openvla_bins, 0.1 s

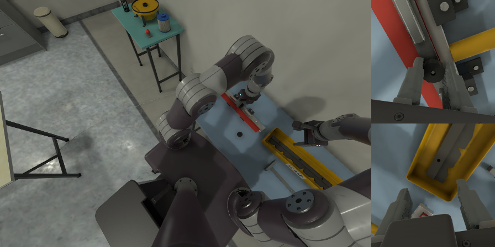R 536 63 590, 16 24 96, -18 96 -21, 65. L 337 -116 749, 0 38 93, 100 -4 1, 28. Base. Camera 734, 0 -38 -93

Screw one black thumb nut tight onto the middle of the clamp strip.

128 128 128 128 128 128 175 128 128 128 128 142 165 50 128 128 128
